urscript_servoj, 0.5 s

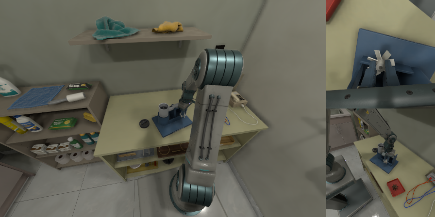R joints 24 23 5 114 -2 43 -50, 486 -152 943, 1 0 -100, -54 84 0, 16. Torso joints 509. Camera 2 129 1523, 69 -18 -70, -25 -97 0
servoj([0.4122, 0.3998, 0.0822, 1.9842, -0.0434, 0.7524, -0.8724])
rq_move(217)
set_torso([0.509])

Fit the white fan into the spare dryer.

servoj([0.5441, 0.2922, 0.3216, 1.8888, -0.1130, 0.9722, -1.7840])
rq_move(254)
